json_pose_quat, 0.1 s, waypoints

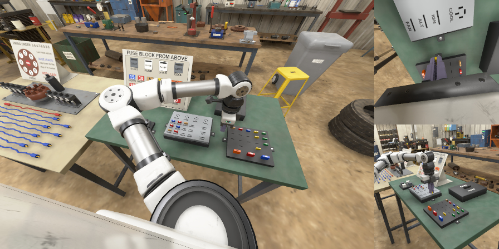R 623 -60 94, 1 0 -100, 100 -1 1, 4. Base. Camera 245 18 541, 62 15 -77, 23 -97 0
{"arm": {"position": [0.623, -0.060, 0.094], "rotation": [0.003, 0.711, 0.703, 0.001], "gripper": 0.004}, "base": [0.000, 0.000, 0.000]}

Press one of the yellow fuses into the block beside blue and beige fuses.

{"arm": {"position": [0.621, 0.017, 0.094], "rotation": [0.002, 0.711, 0.703, 0.005], "gripper": 0.000}, "base": [0.000, 0.000, 0.001]}
